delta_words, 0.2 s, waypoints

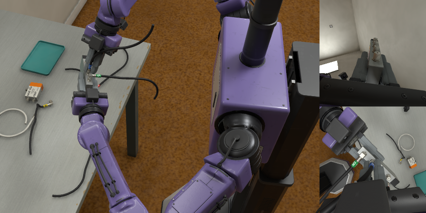R -163 900 861, -35 88 -33, -89 -20 41, 10. L -179 940 856, -20 0 98, -95 -26 -19, 24. Camera 2049, 3 78 63, 100 -4 0

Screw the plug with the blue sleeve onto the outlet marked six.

R right 2 up 1 tipnear 3 cw 10 tipright 1 close 10 L up 1 near 1 tipaway 0 close 24
